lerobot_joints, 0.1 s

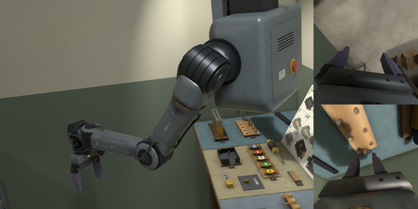R joints 27 28 44 51 20 -78 -3, 413 -755 70, 7 -19 -98, 93 38 0, 38. L joints 32 -1 0 65 -7 -98 8, 609 222 94, 0 0 -100, 0 100 0, 94. Torso joints 536. Camera -462 1088 777, 60 -75 -29, -80 -59 -12
{"right_j1.pos": 27.1, "right_j2.pos": 28.0, "right_j3.pos": 43.8, "right_j4.pos": 51.4, "right_j5.pos": 20.4, "right_j6.pos": -77.7, "right_j7.pos": -2.9, "right_grip.pos": 40, "left_j1.pos": 32.3, "left_j2.pos": -1.4, "left_j3.pos": -0.5, "left_j4.pos": 65.1, "left_j5.pos": -7.2, "left_j6.pos": -97.5, "left_j7.pos": 8.3, "left_grip.pos": 100, "t1.pos": 536.0}

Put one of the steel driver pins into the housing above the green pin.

{"right_j1.pos": 27.3, "right_j2.pos": 28.0, "right_j3.pos": 44.3, "right_j4.pos": 49.5, "right_j5.pos": 19.9, "right_j6.pos": -75.9, "right_j7.pos": -2.7, "right_grip.pos": 40, "left_j1.pos": 32.3, "left_j2.pos": -1.3, "left_j3.pos": -0.5, "left_j4.pos": 65.2, "left_j5.pos": -7.2, "left_j6.pos": -97.6, "left_j7.pos": 8.3, "left_grip.pos": 100, "t1.pos": 536.0}
